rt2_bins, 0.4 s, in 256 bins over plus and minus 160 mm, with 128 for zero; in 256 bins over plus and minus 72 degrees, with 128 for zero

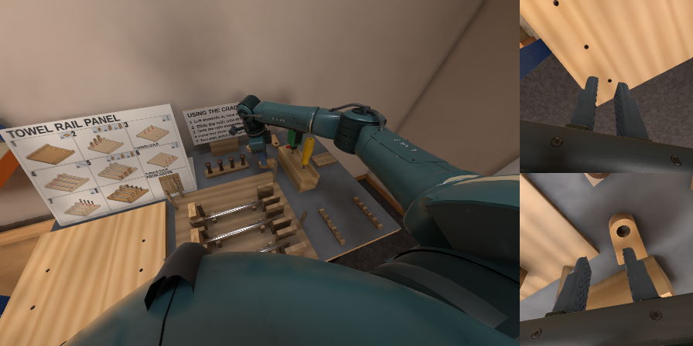R 561 -211 65, -8 -22 -97, 92 -38 1, 36. L 288 418 166, -1 1 -100, -71 -70 0, 20. Base. Head -20 48. Camera 103 -27 527, 63 -23 -74, -34 -94 0

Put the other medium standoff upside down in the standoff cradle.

0 138 103 117 126 130 137 125 128 128 128 128 128 128 210 128 128 128 128 128
